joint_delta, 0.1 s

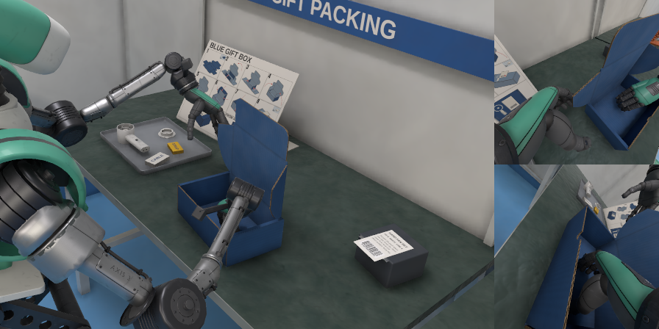R joints 44 27 -45 91 63 -66 -46, 522 -38 18, 18 -2 -98, 16 99 1, 71, tips 15 4 125, 21 89 125, 4 90 125, -12 91 122, -28 92 108. L joints 50 29 -12 78 67 -92 10, 578 209 163, -31 -49 -81, -93 31 17, 75, tips 15 -2 124, 21 -92 125, 4 -92 125, -12 -92 121, -28 -93 108. Torso joints 250. Base. Camera -33 -926 817, 48 73 -49, 85 -52 6

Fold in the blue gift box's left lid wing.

R496495493482497505491485t501511500i500494500m500496500r500500500l500500500 L442519523582514492532500t500500500i501500500m500500500r500500500l500500500 B500500500
